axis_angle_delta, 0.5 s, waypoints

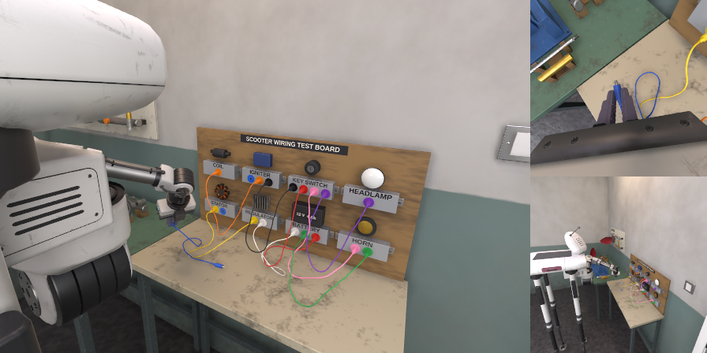R 675 306 130, 25 52 -82, 90 -44 -1, 11. Base. Camera 84 -361 563, 84 44 -30, 47 -88 3

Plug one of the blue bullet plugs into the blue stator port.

position: 4.8 -1.6 1.3; rotation: 0.00 0.00 -1.00 35.1; gripper: 0.1
base: 0.0 0.0 0.0
